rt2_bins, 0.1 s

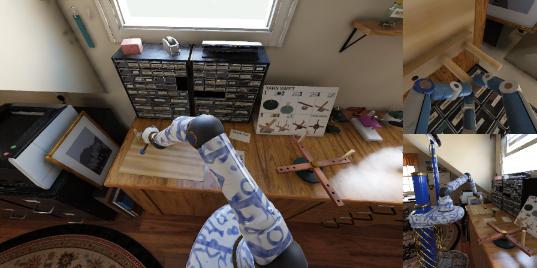R 472 614 104, 47 68 -56, 33 45 83, 8, tips 0 -5 131, 14 7 146, -14 7 146. Base. Camera 13 171 785, 61 16 -78, 26 -97 0

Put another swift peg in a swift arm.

0 128 128 131 128 128 128 255 128 128 128 128 128 128 128 128 128 128 128 128
